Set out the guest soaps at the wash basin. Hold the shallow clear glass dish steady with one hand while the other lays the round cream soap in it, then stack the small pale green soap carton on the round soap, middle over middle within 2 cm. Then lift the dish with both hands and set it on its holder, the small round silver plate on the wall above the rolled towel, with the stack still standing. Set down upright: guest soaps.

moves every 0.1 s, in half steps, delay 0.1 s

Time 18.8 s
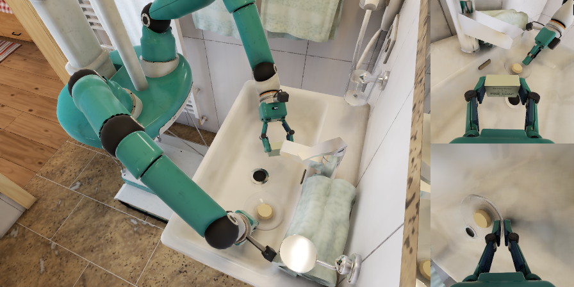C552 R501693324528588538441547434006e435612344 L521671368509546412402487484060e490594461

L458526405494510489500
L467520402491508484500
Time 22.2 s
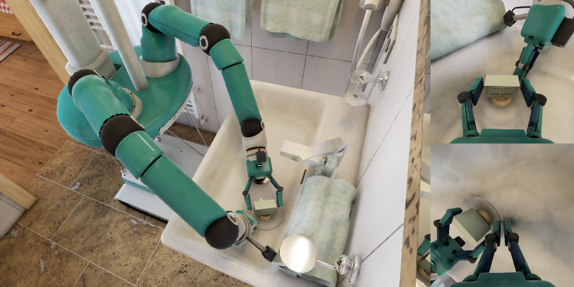C552 R501693324528588538441547434006e435612344 L511686335508535407400502493074e483620440

L496480532
L496476542501500496500
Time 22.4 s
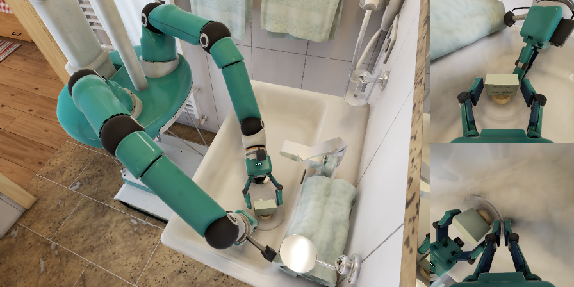C552 R501693324528588538441547434006e435612344 L511685338508535407400502493074e484616442

L496474546499504492500
L496476542499510482500
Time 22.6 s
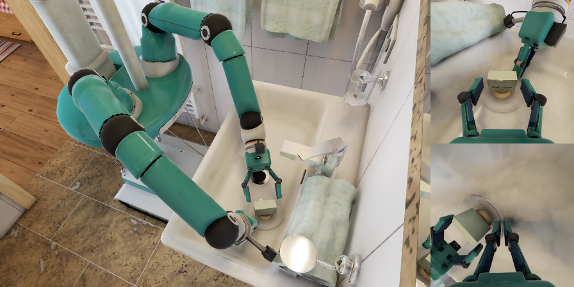C552 R501693324528588538441547434006e435612344 L510683342508535407400504493074e485611445

L498484534499518469500
R498500502500502500500 L497492526499524459500
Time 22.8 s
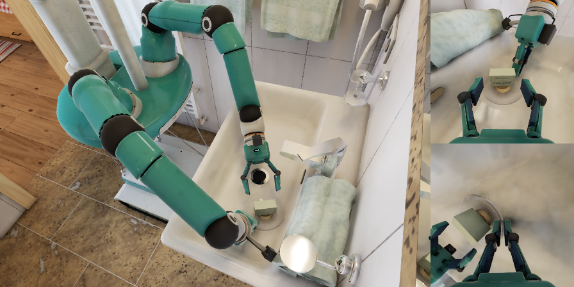C552 R501693324528588538441547434006e435612344 L510681347507534406401512497074e487608448

R496500501500506500500 L498496520498526453500
R493500505500514500500 L499498518499526449500
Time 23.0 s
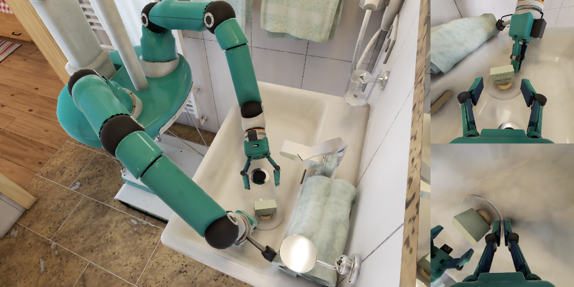C552 R501693324528588537440547435006e434611344 L510680349504533406404528506074e488608449

R490500508500522500500 L499498518499526449500
R488500512500528500500 L501498518497526451500
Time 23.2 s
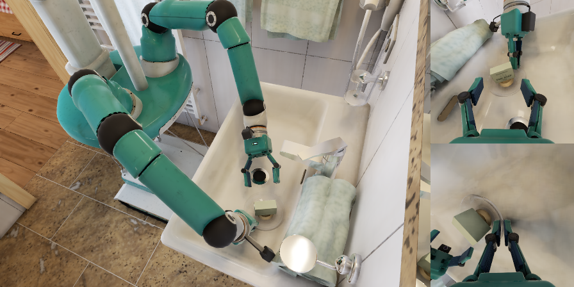C552 R501693324530588535437547438006e433607344 L510680351501532405412545515074e489608451

R487500516500532500500 L501498518497526451500
R487500518500536500500 L500498520497526451500
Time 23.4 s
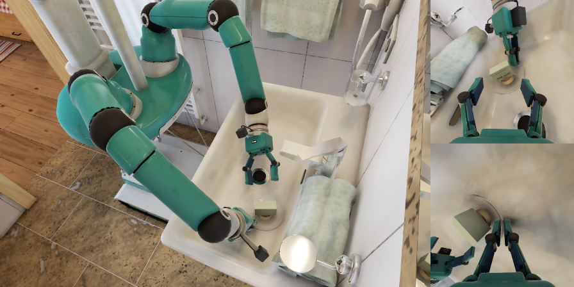C552 R499693325534588532430547446006e430602344 L510680353498531405424561522074e491609452

R487500518500538500500 L500496520497524451500
R488500520500536502500 L500498520497524451500
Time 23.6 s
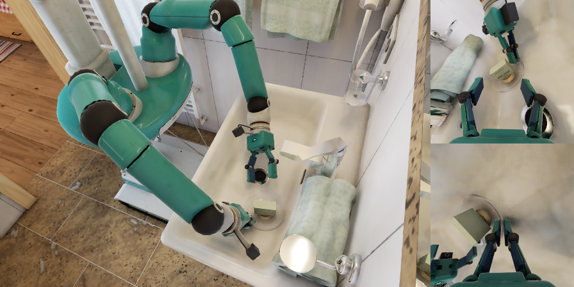C552 R498693327539588527423547456006e428597345 L510680355494530405438574527074e492609454

R490500521500536502500 L498498520497526451500
R490500521500536500500 L500500522499526451500
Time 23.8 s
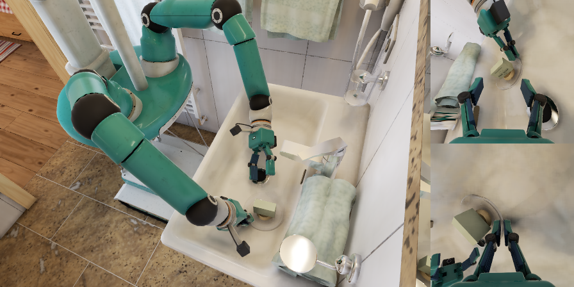C552 R497693329541589521418546467006e426593346 L510680357491531405456584531074e493609455

R492500521500536500500 L502500523498524453500
R494500519502534500500 L501500518499520461500
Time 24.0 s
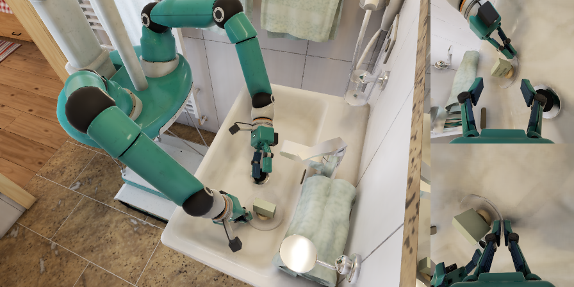C552 R496693331544588515414547478006e425590347 L510681360488532406475591534074e494609457

R497500518502530500500 L500500512499514473500
R499500514500524500500 L499500506499508484500
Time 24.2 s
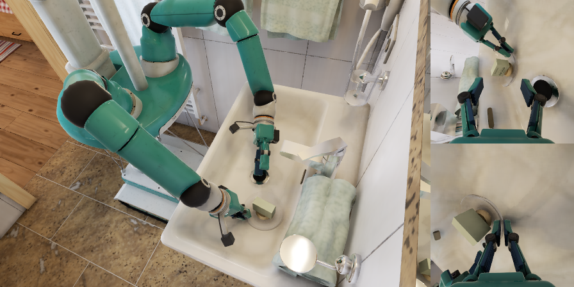C552 R496693333546588510412547490006e425588348 L511681362486533407489593534074e494608458

R500500510500516500500
R499500506
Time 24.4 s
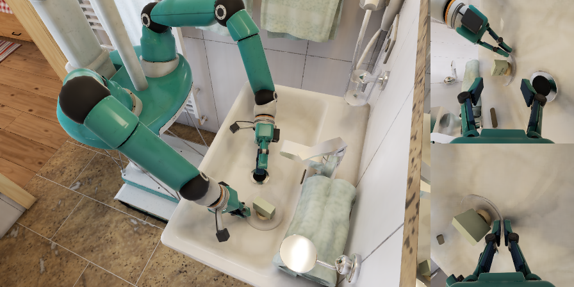C552 R496693334547588506412547497006e425587349 L511681362485533407495594534074e495608458

R499500504500504502500 L500498500
hold
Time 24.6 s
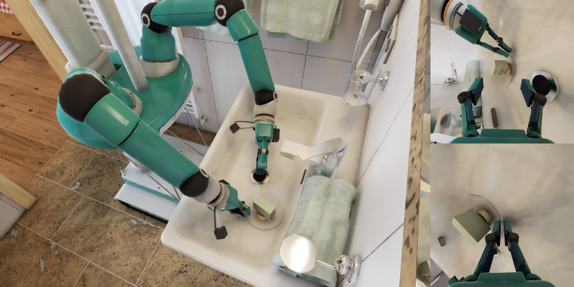C552 R496693334547588505412547499006e425587350 L511681362485533407495594534074e495608458

hold
R500500502
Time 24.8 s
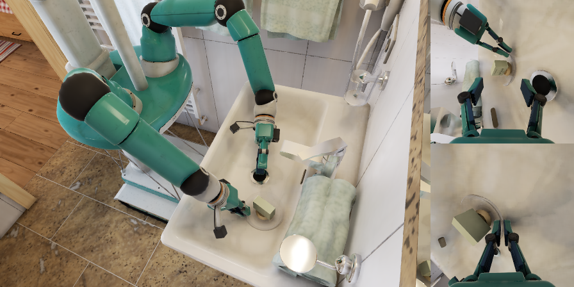C552 R496693334546589504411546500006e425587350 L511681362485533407495594534074e495608458

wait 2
L498500498500500500460
L497504495500500500460
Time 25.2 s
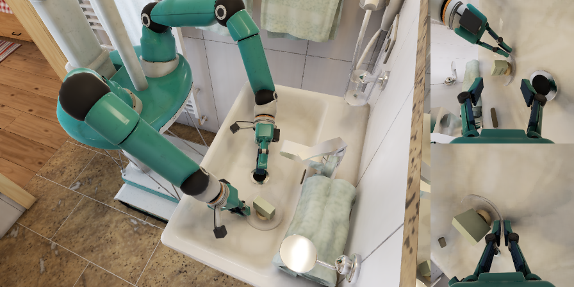C552 R496693334546589504411546500006e425587350 L511681362485533407495594534074e495609458

L496512489500500500460
L497518485
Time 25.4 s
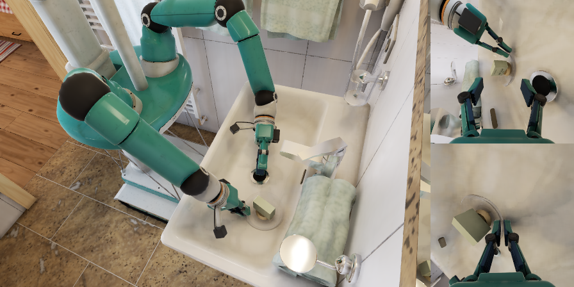C552 R496693334546589504411546500006e425587350 L510682361485533407495594534070e494610457

L495520483500500500460
L495520483500500500469
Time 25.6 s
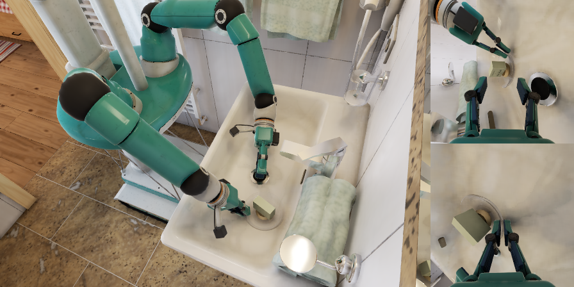C552 R496693334546589504411546500006e425587350 L510685359485533407495594534047e494613455

L497520483
L497520483
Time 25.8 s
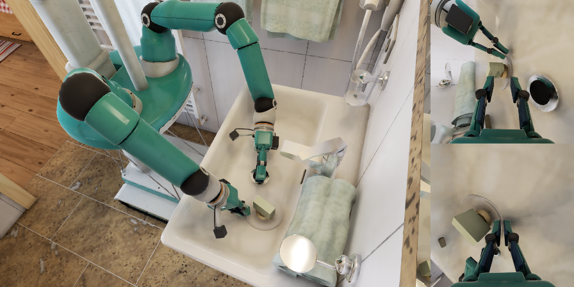C552 R496693334546589504411546500006e425587350 L510687357485533407495594534024e494615454

L495520481
L494520479
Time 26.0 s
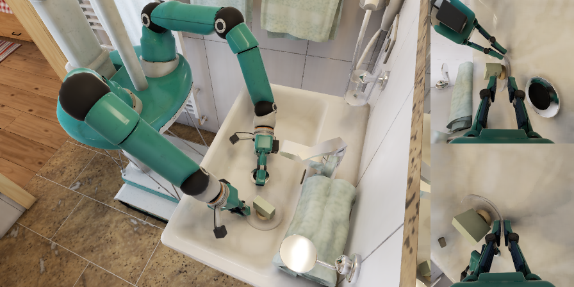C552 R496693334546589504411546500006e425587350 L509689356485533407495594534023e493618452

L496516479
L497510481
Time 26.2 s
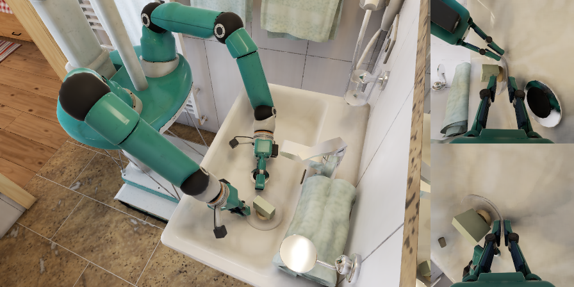C552 R496693334546589504411546500006e425587350 L509692353485533407495594534023e492621450

L496506487
L498502491
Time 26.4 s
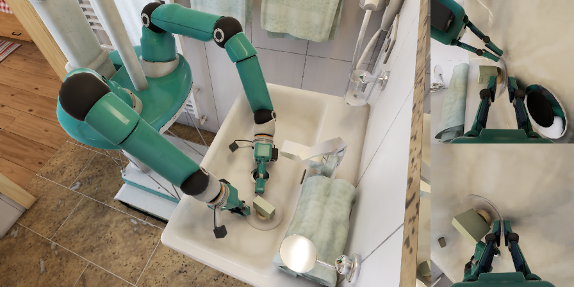C552 R496693334546589504411546500006e425587350 L509693351485533407495594534023e491623449

hold
hold
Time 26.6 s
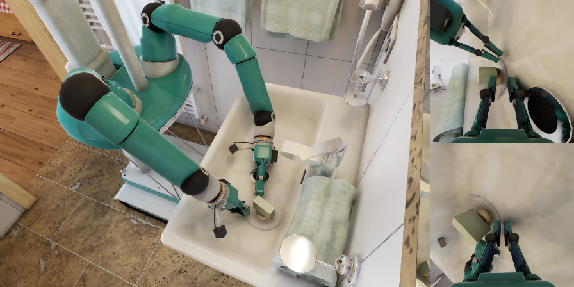C552 R496693334546589504411546500006e425587350 L508693351485533407495594534022e491623449

hold
L500500500500500500486
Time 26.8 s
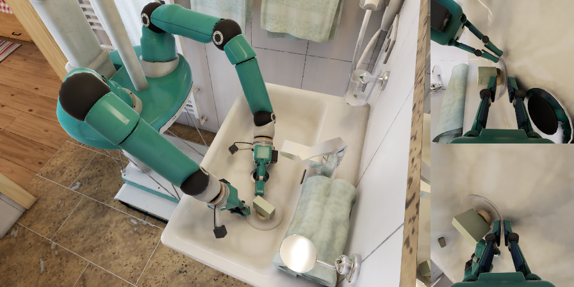C552 R496693334546589504411546500006e425587350 L508693351485533407495594534022e491623449

hold
hold
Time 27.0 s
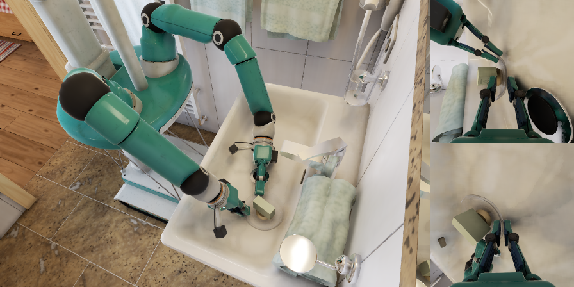C552 R496693334546589504411546500006e425587350 L508694351485533407495594534019e491623449

hold
hold
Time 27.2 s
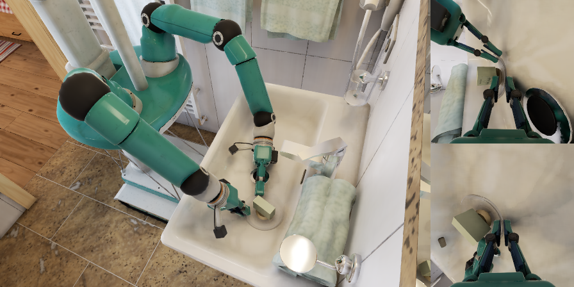C552 R496693334546588504411546500006e425587350 L508694351485533407494594534013e491623449

R500500500502498500500
R500498500 L500496500500502498495
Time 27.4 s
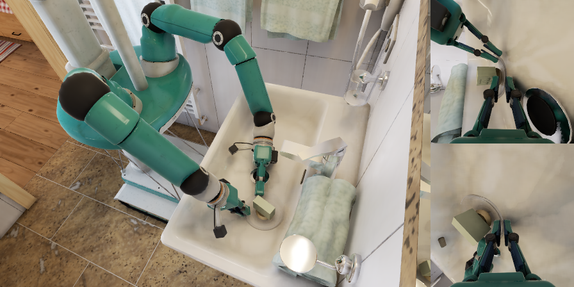C552 R496693334547588504411547500006e425587350 L508694351485533407494594535012e491623449

R500494502 L500492500500502498504
R500486502 L498484500
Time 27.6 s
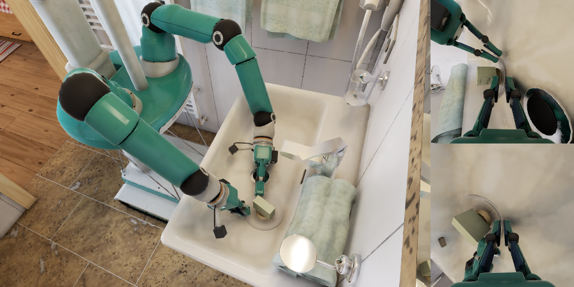C552 R496693334546588504411547500006e425587350 L508694350485534407495593535012e491623449

R498474502 L498474502498500500500
R495462503500500500500 L496460501
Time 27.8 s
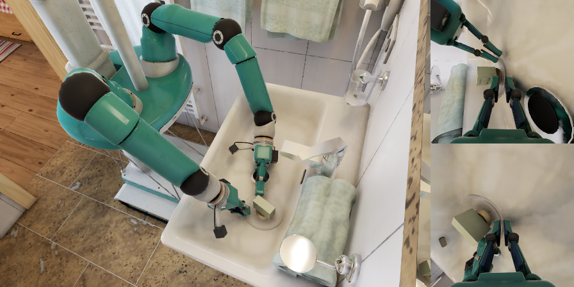C552 R496691335546588504411547500006e424585350 L509692351485534407495593536012e491621449

R495452503 L496450501496500497500
R493442505 L494440501
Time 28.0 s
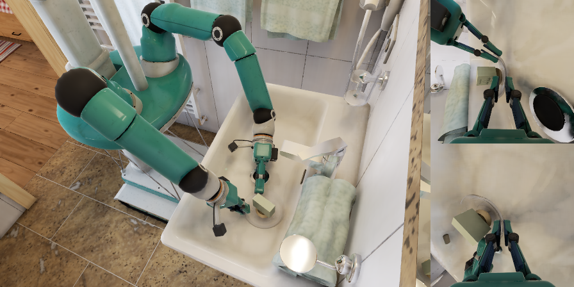C552 R496687335547588504412547500006e422582352 L508688351485534407495593535012e491616450

R491434504500502500500 L493434503496498497500
R489430506 L493430505497498495500
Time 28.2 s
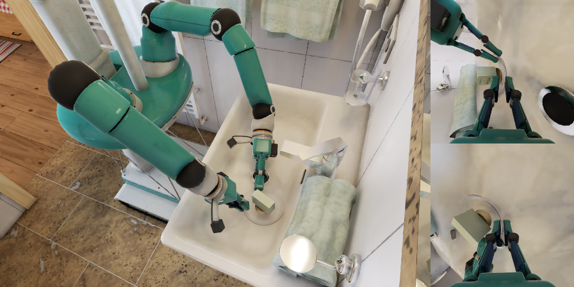C552 R495681335547588504412547500006e420578354 L508682351486534407495594535012e490610451

R490430508502504502500 L493428505497496495500
R489430506502504502500 L493430505497496495500
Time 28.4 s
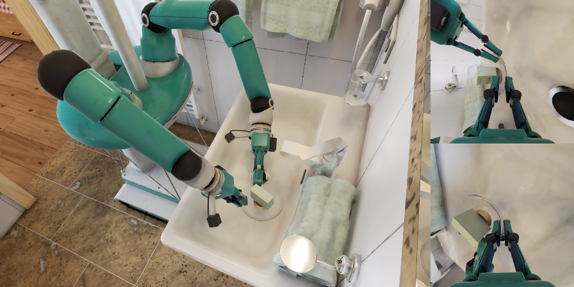C552 R494674336547588503412547501006e417573356 L507675351487533407496594534012e489604452

R489430506502504500500 L493430503495496495500
R489432504502504500500 L494430501
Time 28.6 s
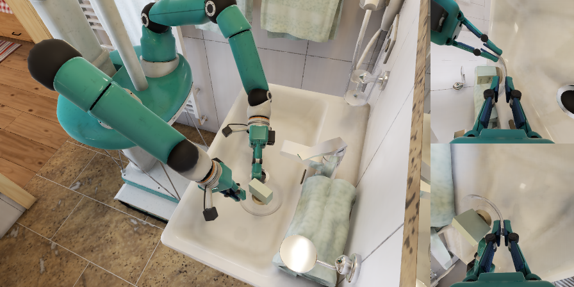C552 R493667336547588502411546503006e414569359 L506668352489533406497594533012e487598454

R492432499500504500500 L495432495494496497500
R494434491500506500500 L498434487494494497500
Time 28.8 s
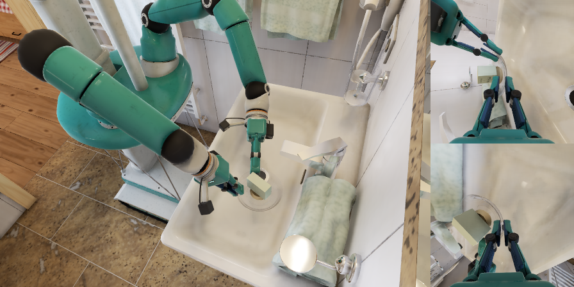C552 R492660336547588502412546504006e411566361 L505661352490532406497595532012e486593455

R497438483500506500500 L502436480495494495500
R498438475500506498500 L503436472
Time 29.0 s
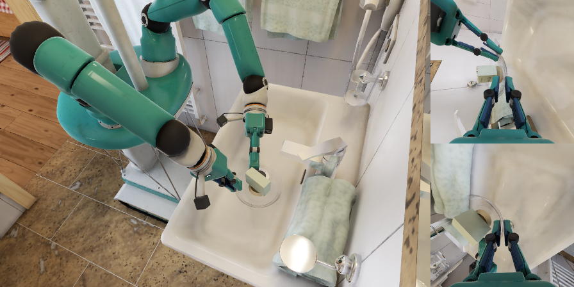C552 R492653335546589501411546506006e409564363 L505654350492531405498595531012e484590455

R499440469500506500500 L504438466494494497500
R502446468500506500500 L507444463494494497500
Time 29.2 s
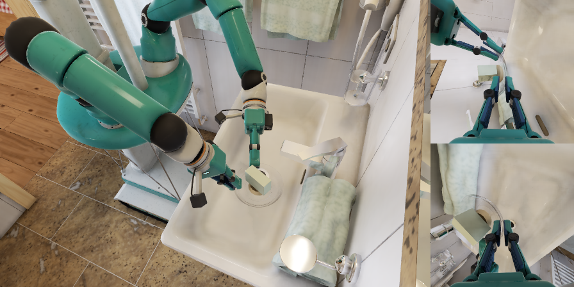C552 R492647332547588500412547508006e407564363 L505648347494530405499595530012e482588454

R506454467 L511452461494494497500
R510464465500504500500 L515462460494494497500
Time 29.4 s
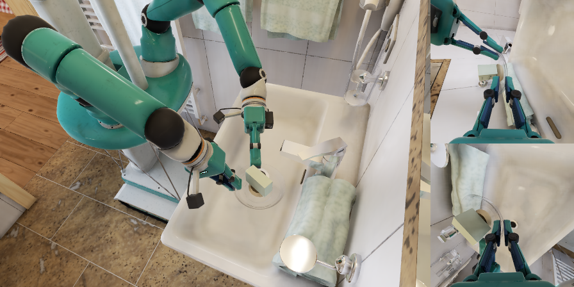C552 R492641328547589499412546510006e407564363 L506642343496528404500596529012e480588453

R515474464500504500500 L520472459494494497500
R517484462500504500500 L524482458496494497500
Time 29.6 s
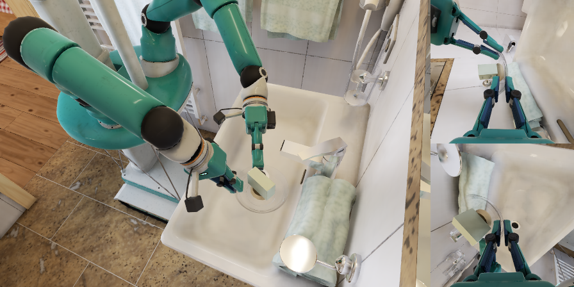C552 R494638324546589498412546512006e409565362 L508639339498527404500596527012e479590450

R521492463500504500500 L528490458496494497500
R523498464500504500500 L530496459496494497504
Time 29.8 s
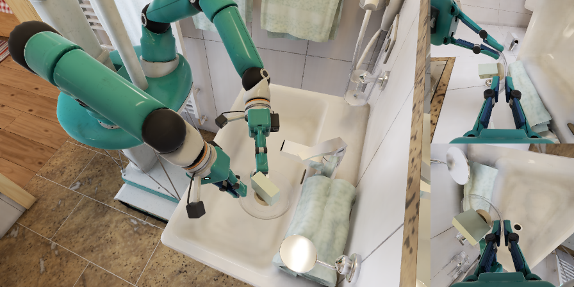C552 R496637320546589497412546513006e412567360 L510638334499527404500596527011e479593447

R523500465 L530498461494494497500
R520502469500502500500 L525500464
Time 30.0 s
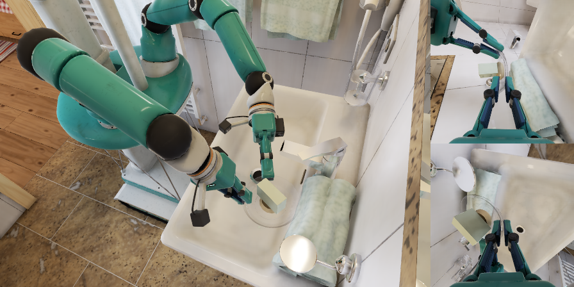C552 R498637316546589497412546515006e415570358 L513638330501526403501597526011e479598444

R515504474500502500500 L520502469
R509504483 L516502479498496500500
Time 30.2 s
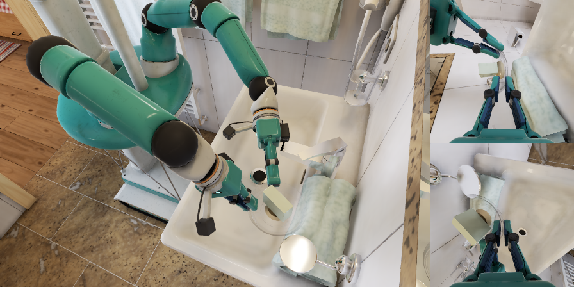C552 R501637313546589496413546516006e417573357 L515638327502525403501597525011e479603442

R504506491 L510502488
R501504496500500500500 L505502493
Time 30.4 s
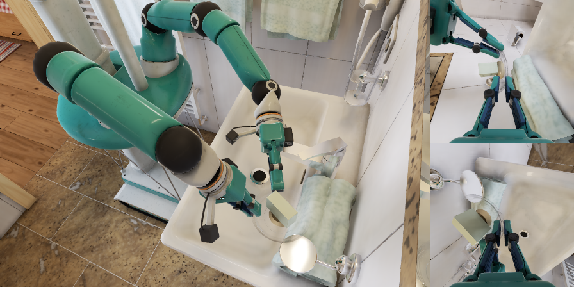C552 R502638311546589496413546516006e418574356 L516639325502524403501597524011e479606440

R498504500 L505500497
L502500498
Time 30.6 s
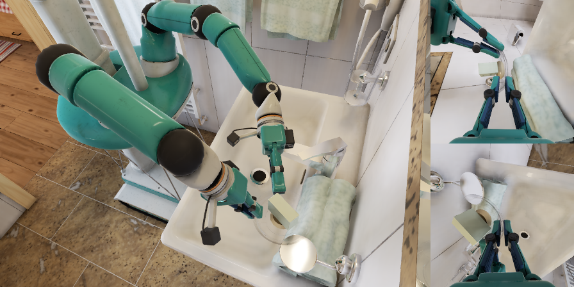C552 R502638310546589496413546516006e419575356 L517639324502524403501597524011e479607440

hold
L502498498498498500500
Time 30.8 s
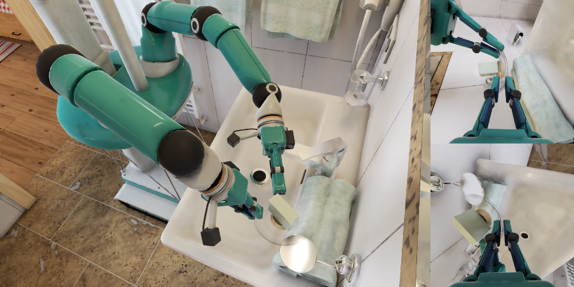C552 R502639310546589495413546517006e419575356 L517640324502524403501597524011e479607440

hold
hold
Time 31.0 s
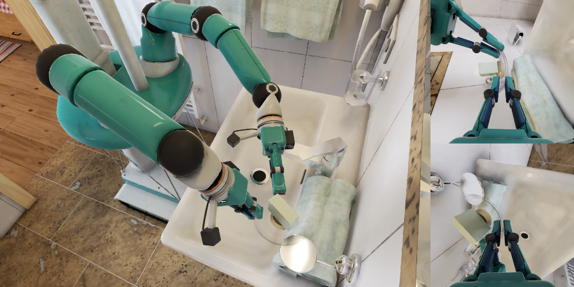C552 R502639310546589495413546517006e419575356 L517640324502524403501597524011e479607440

L498496502500500500500
hold
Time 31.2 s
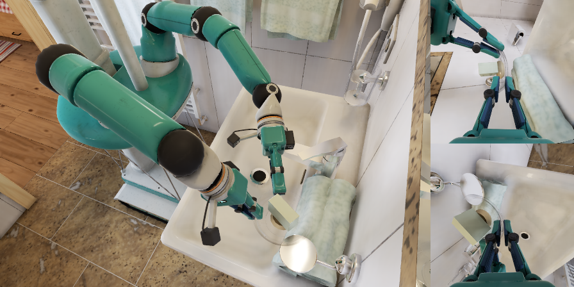C552 R502639310546589495413546517006e419575356 L517640324502524403501597524011e479607440

hold
hold
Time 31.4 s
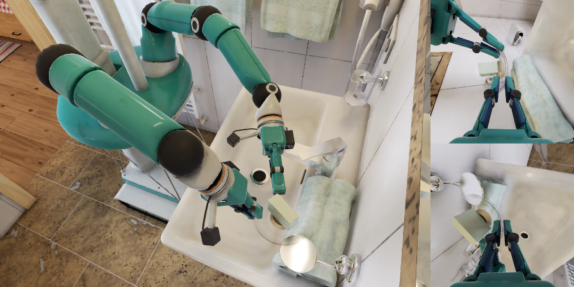C552 R502639310546589496413546517006e419575356 L517640324502524403501597524011e479607440

L498496502500500500500
hold
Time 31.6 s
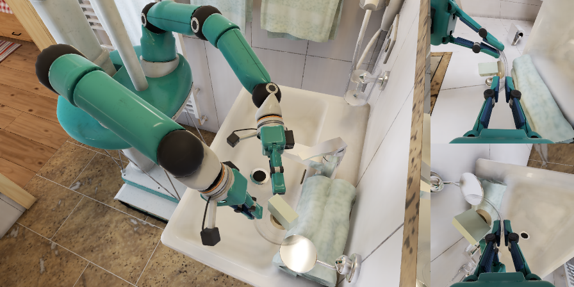C552 R502639311546589496413546517006e419575356 L516640324502525403501597525011e479606440

hold
hold
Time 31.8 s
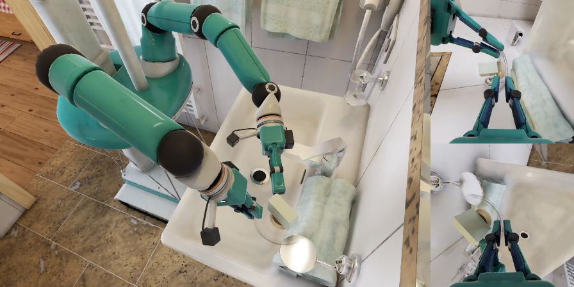C552 R502639311546589496413546516006e419575356 L516640325502525403501597525011e479606440

hold
L500496498498500500511
L503496496498498500500
R500498502500500500500 L504496499
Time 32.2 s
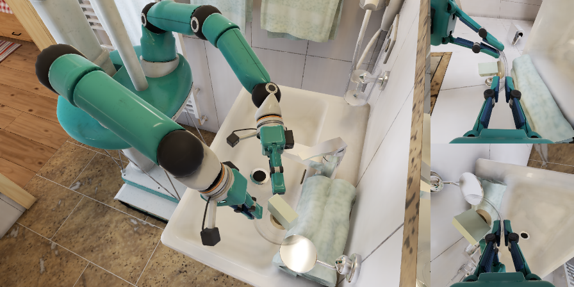C552 R502639310546589495413546516006e418575356 L517640324503524403501597524013e479606440

L502498498498498500500
hold
